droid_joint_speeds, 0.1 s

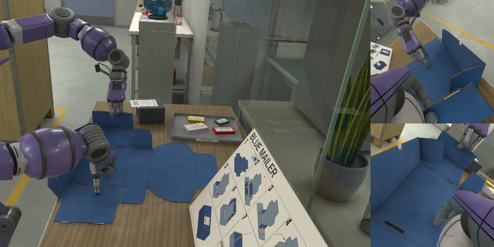R joints 93 43 -74 86 100 -60 -54, 530 -112 17, 1 1 -100, 9 100 1, 51, tips 15 1 124, 14 89 126, 6 44 73, -10 40 65. L joints 136 52 -125 90 -40 50 107, 517 191 95, 0 -2 -100, -9 100 -2, 0, tips 18 -39 105, 19 -54 107, 6 -44 66, -10 -42 59. Torso joints 383. Base. Camera 715 -982 636, 6 90 -42, 100 -3 8

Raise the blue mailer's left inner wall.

[0.01, 0.00, 0.00, 0.01, 0.00, -0.01, 0.01, 0.44, 0.000, 0.000, 0.000, 0.000, 0.000, 0.000, 0.000, 0.000, 0.000, 0.000, 0.000, 0.000, 0.25, -0.35, -0.01, 0.18, -0.29, -0.05, 0.70, 1.00, 0.000, -0.010, 0.001, 0.000, 0.010, 0.002, 0.000, 0.000, 0.000, 0.000, 0.000, 0.000, -0.004, 0.000, 0.000, 0.00]
